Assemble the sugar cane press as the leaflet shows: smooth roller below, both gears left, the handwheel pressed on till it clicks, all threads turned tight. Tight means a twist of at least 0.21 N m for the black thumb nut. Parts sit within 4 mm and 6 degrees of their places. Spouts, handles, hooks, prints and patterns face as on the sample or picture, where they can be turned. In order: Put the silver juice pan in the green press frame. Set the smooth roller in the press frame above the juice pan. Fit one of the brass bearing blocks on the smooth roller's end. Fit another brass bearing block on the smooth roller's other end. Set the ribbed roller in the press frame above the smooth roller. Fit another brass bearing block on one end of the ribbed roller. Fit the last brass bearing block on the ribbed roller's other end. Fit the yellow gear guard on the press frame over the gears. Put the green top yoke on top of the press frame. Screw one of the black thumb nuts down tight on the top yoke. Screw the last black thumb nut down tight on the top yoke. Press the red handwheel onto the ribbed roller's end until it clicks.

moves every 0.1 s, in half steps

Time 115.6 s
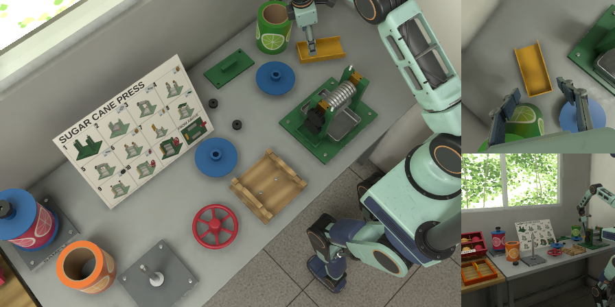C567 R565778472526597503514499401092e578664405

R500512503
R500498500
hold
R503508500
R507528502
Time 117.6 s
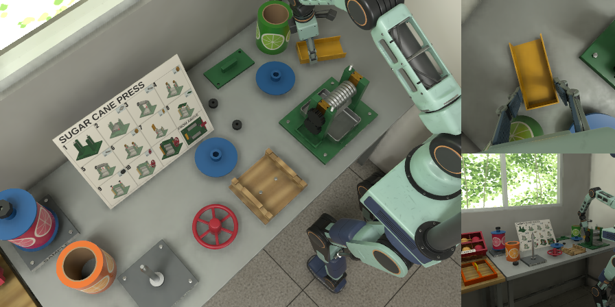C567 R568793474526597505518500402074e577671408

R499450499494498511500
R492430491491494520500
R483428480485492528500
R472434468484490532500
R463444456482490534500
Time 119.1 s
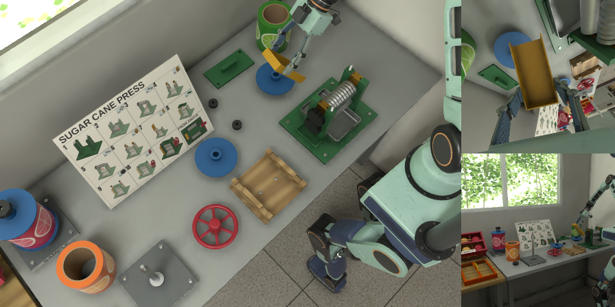C567 R539757436454581465547489412074e613645407

R454476438481490532500
R460486447481490532500
R464500454482490534500
R470512460482490534500
R476528467484490532500
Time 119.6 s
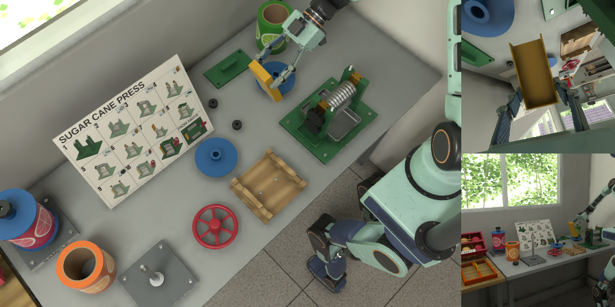C567 R527753421436557448559492420074e621656416

R479540476484490532500
R486552483484490532500
R493562490485492531500
R497550494490496521500
hold
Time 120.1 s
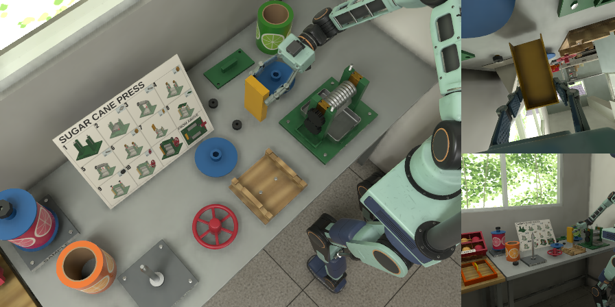C567 R523768415429526435568500426074e624685429

R501502499500500500500
hold
R500500500500500500500
R499502501
R500506503
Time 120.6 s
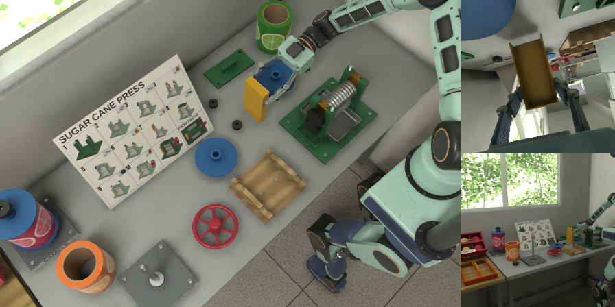C567 R523768415429526435568500426074e624686429

R501510501
R500510500501500499500
R500510500
R500510500
R500512500
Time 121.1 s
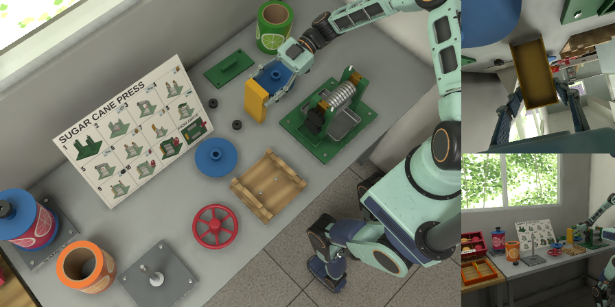C567 R523771415429527435568500426074e623688430

R500512500
R500500500
hold
hold
hold
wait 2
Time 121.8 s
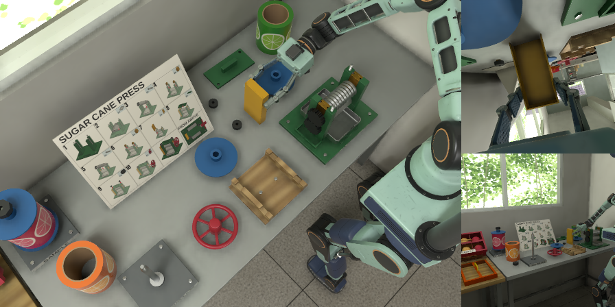C567 R523771415429527435568500426074e623688430

R500500500500500500515
hold
hold
hold
hold
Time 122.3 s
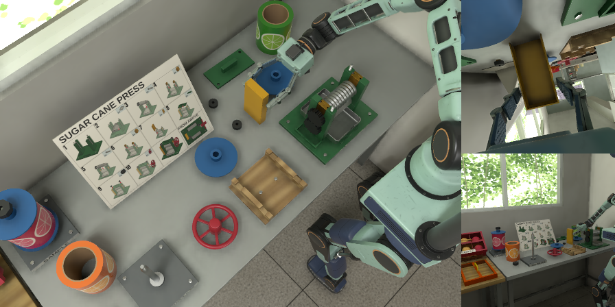C567 R523771415429527435568500426089e623688430

R499496499507500493500
R497494497517500483500
R497490494522500476500
R497490494523500475500
R496490496524498474500
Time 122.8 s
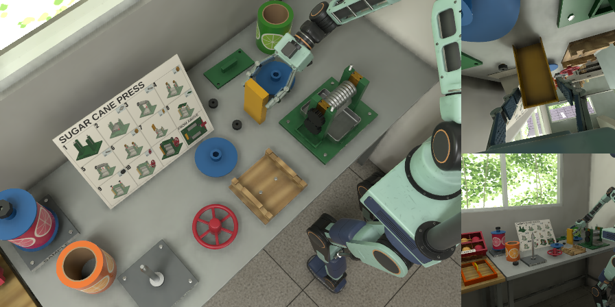C567 R523769415435547441567501426089e619673425

R494490494523498472500
R494490494524500474500
R496490496523500475500
R497490497523500475500
R494490497523500475500
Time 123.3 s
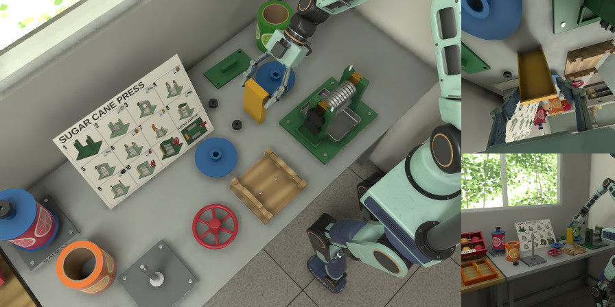C567 R521766414451575456567500426089e608653412

R496490496524500474500
R496490496524498474500
R497490497524498474500
R497490497523500475500
R496490499523500475500
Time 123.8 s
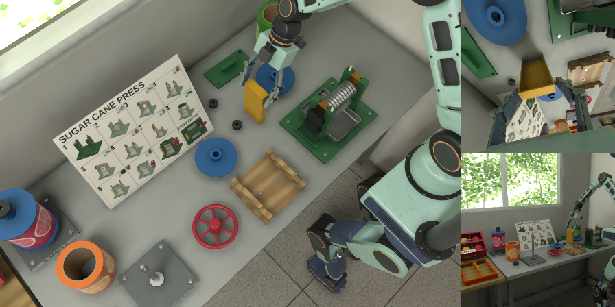C567 R520763412472592474568500426089e594641395

R496490499522500476500
R496492499514500483500
hold
R501500501501500499500
hold
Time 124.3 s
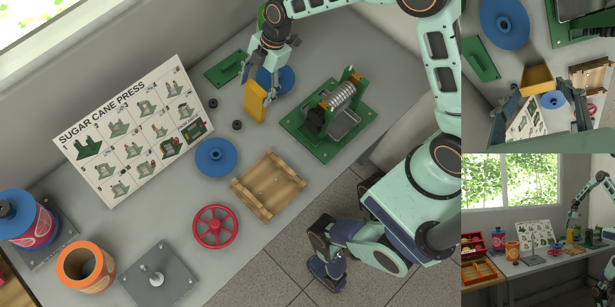C567 R520762412481597483568500426089e588638386

R500500497500500500480
hold
hold
hold
hold
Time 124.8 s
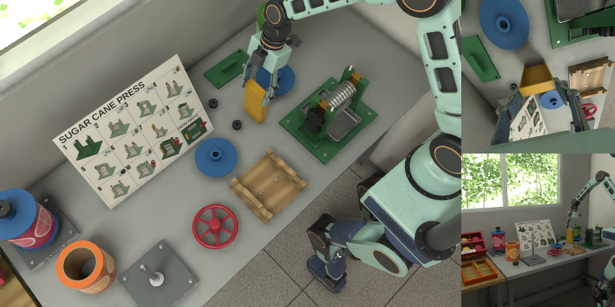C567 R520762412481597483568500426074e588638386

hold
R500498500500500500493
R506476497500500500504
R514448489
R540450470
R564472449
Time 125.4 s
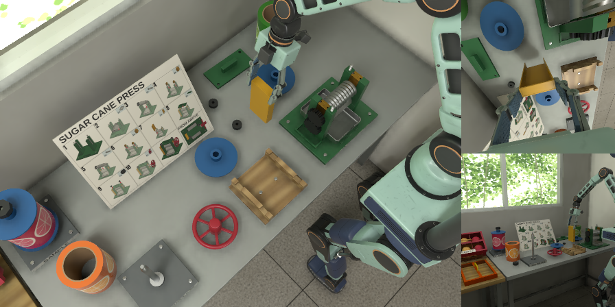C567 R524754409481597483567501426074e593632381

R579486438
R584488435
R583490436499498499500
R580492439
R573504449
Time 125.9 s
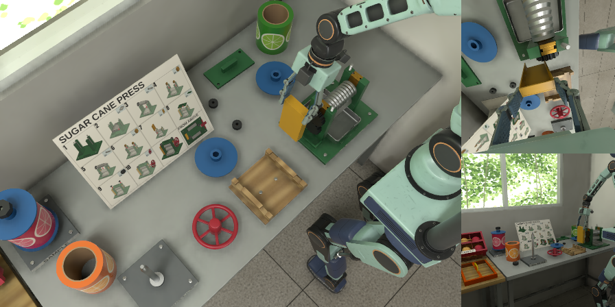C567 R548751390480597484568501426074e609621366

R560516461
R534516481
R511506495
hold
hold
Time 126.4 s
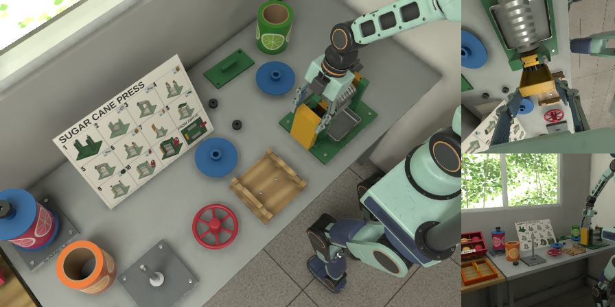C567 R554754386481597483568500427074e612619363

R508504506
R517506512
R521506516
R521504519
R521504519
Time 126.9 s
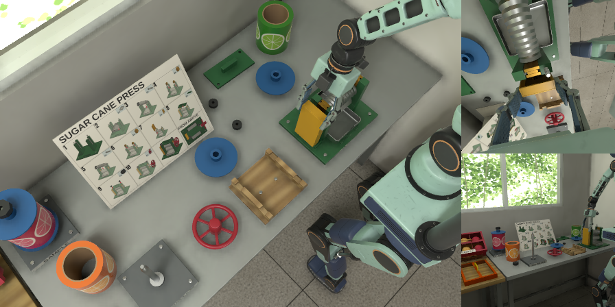C567 R559755390481597483568500427074e613619364

R520502517
R513500510501500499500
hold
R500500500
hold
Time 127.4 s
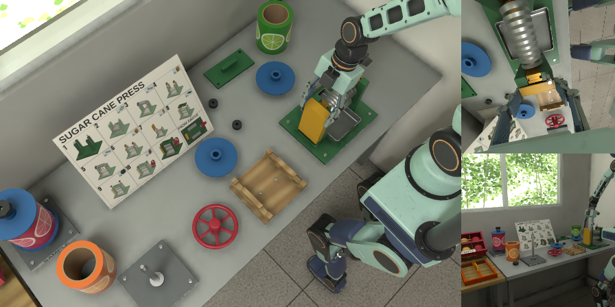C567 R561755392481597483568500427074e613619365

hold
hold
R499500501
R499504501
R501508501
R501510501
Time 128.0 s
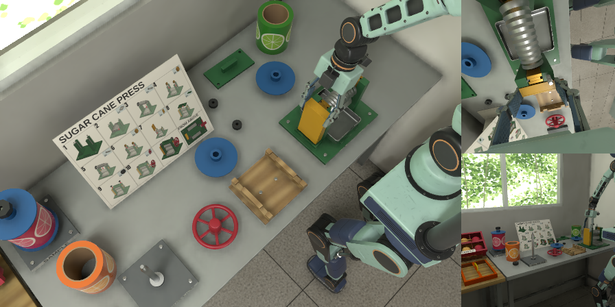C567 R561756392481597483568500427074e613620366

R500512500
R500512500
R500510500
R501510501
R500510500
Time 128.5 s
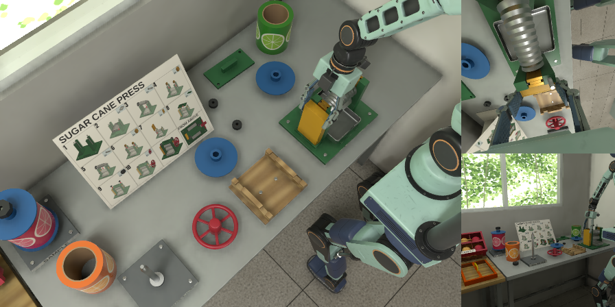C567 R561759392481597483568500427074e612621368

R500500500
hold
hold
hold
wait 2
R500500500501500501512
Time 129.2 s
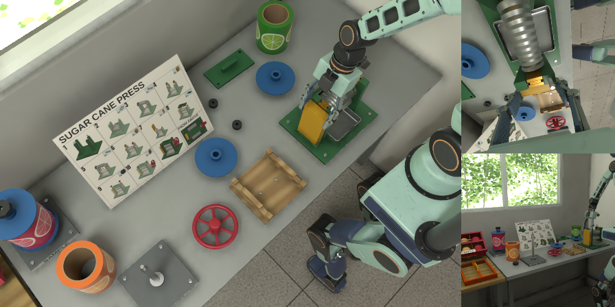C567 R561759392481597483568500427074e612621368

hold
R501500499
hold
R500490500
R500462500
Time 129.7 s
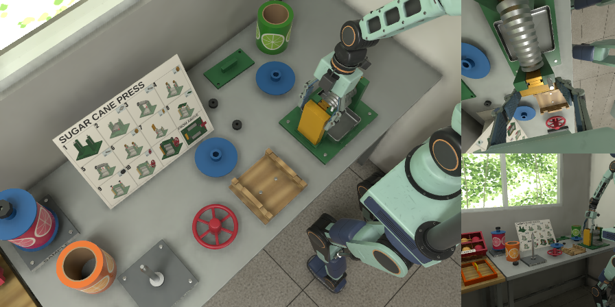C567 R561758392481597483568501427087e612620367

R497434503
R490420513501500496500
R474428528504502493460
R454466550504502493460
R437504567503502494460
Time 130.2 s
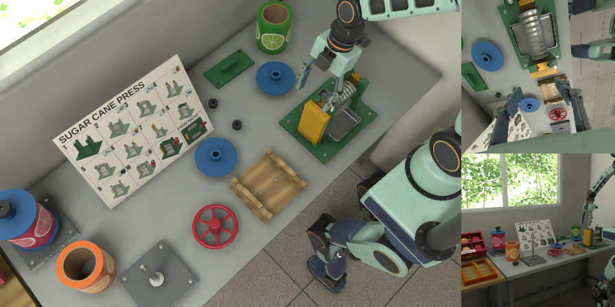C567 R556741398484598487567501426075e615618360

R432528574503500494460
R432534571504500496469
R434536570506502497500
R434536570506502497500
R434536570506502497500
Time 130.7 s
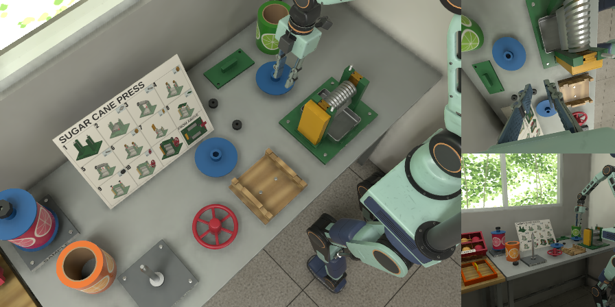C567 R537750418489599489567499425032e599629380

R434536573507502496500
R432536571507502496500
R432536571506502497500
R432538571506502497500
R434538573506500497500
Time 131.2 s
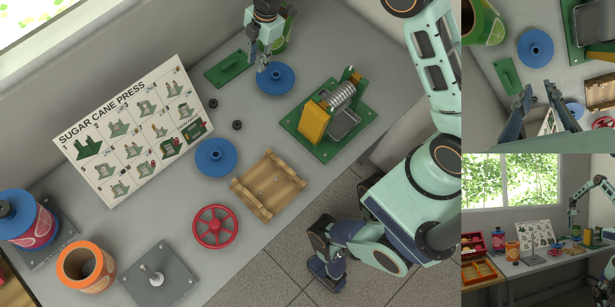C567 R521758435493600493566499424032e582647393

R432538571506500497500
R437540570506502497500
R438548565507502496500
R445560559507502496500
R463572539506502497500
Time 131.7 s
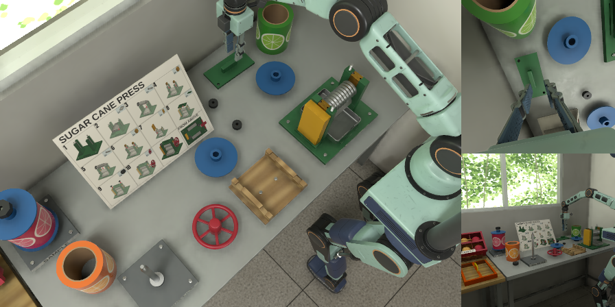C567 R502771455499600498565499424032e567676402

R480572522506500497500
R491540508504500499500
R497512503
hold
hold
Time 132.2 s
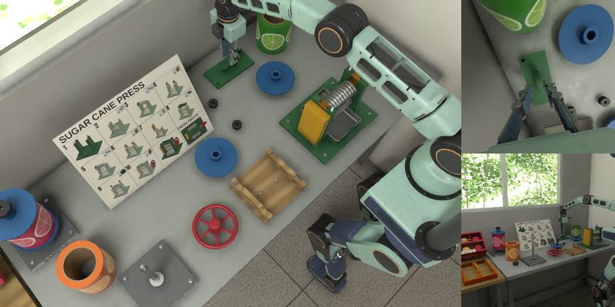C567 R500781458500600500564500423032e563688403

R501520499
R501540496
R500546497
R499538499
R500524500
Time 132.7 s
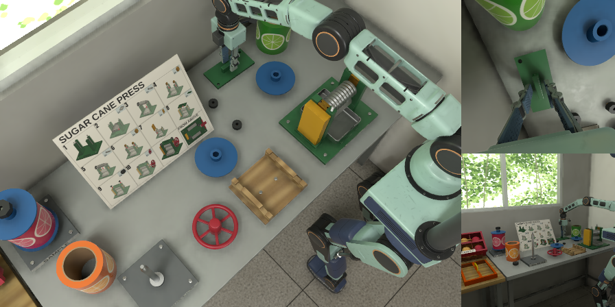C567 R500790458500600500564500423032e563692403

R499512501
R500504500
hold
hold
R500500500500500500475
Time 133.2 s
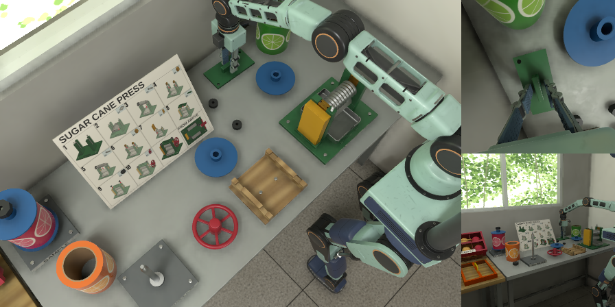C567 R500791458500600500564500423032e563693403

hold
hold
hold
hold
hold
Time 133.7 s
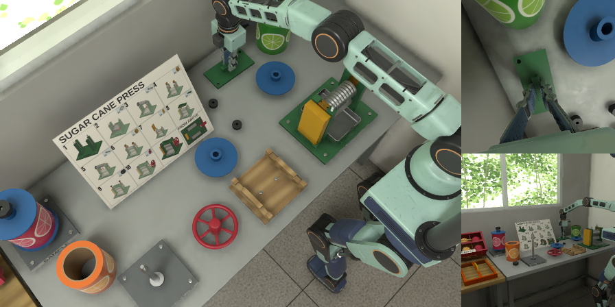C567 R500791458500600500564500423014e562693403

R500494500
R506468497
R516438490500498500500
R540426478
R564430463
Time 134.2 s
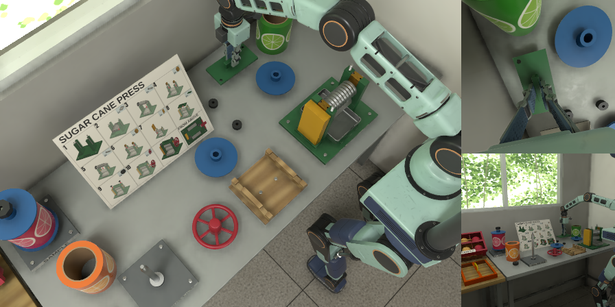C567 R504781455500600501565501424014e566678402

R577436456
R577438456499498499500
R576440455
R576440455e550414463
R577440456e552422458
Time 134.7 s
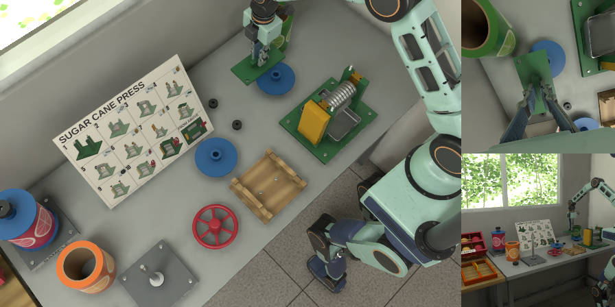C567 R525764443499600501566502424014e581648393

R577442456497498497500e556428457
R578440457e559432454
R577440456e557438450
R576440457499498499500
R577440456
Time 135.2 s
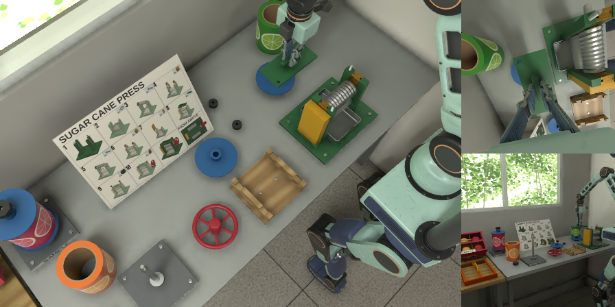C567 R546748431499600501566501425014e598629379

R576440457
R576440457
R577444456499498499500
R574454456
R560496464
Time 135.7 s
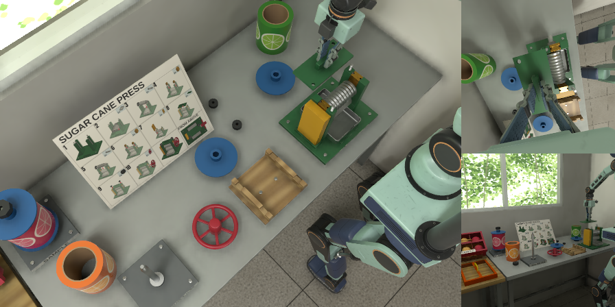C567 R565734420499600501567502426014e615618360

R540538478497498497500
R519536490
R506512497
hold
hold
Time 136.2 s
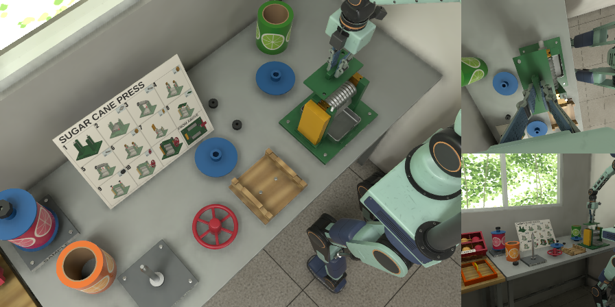C567 R573739416500600500568500427014e615618359

hold
hold
R512500486
R524502474
R530502468
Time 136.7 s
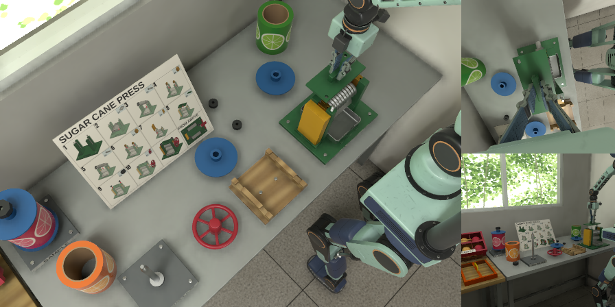C567 R575739413500600500568500427014e617617357

R527502471501500499500
R517500480
hold
hold
R499500501
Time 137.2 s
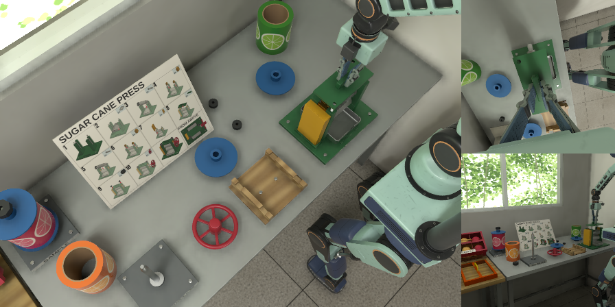C567 R579740409501600501568500427014e619616352

R500500500
R500504500
R500508500
R500510500
R500510500
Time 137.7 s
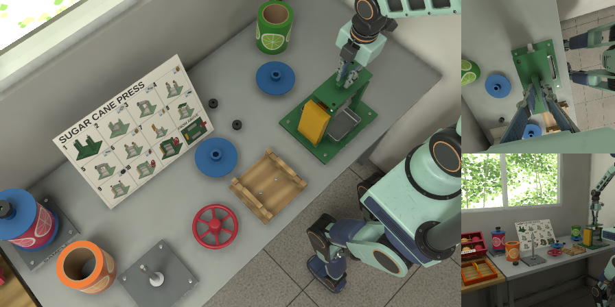C567 R579741409501600501568500427014e619616354

R500510500
R500510500
R500510500
R500510500
R500510500
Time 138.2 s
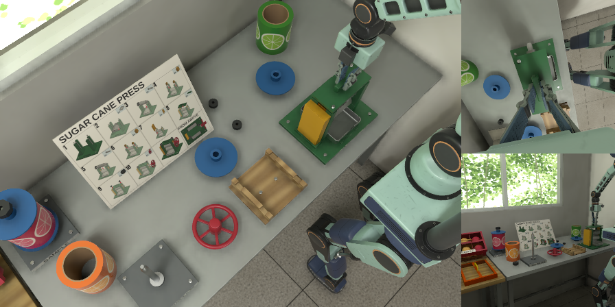C567 R579745409501600501568500427014e618617356

R500510500
R500510500
R500510500
R500510500
R500498500500500500500
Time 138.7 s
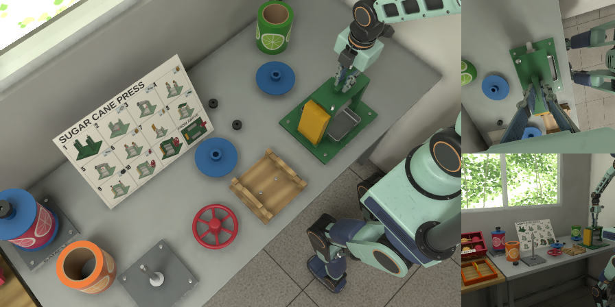C567 R579747409500600500568500427014e617617358

hold
hold
hold
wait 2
R500500500500500500514
hold
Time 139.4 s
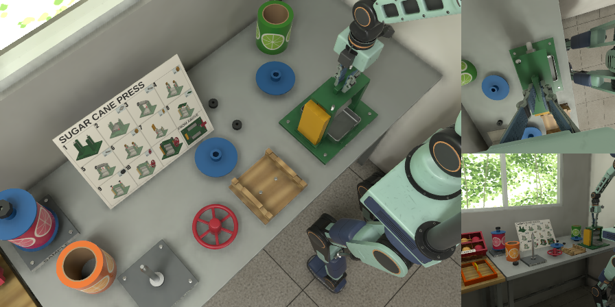C567 R579747409500600500568500427016e617617357

hold
hold
R500498500
R500474500
R499442501500502500500
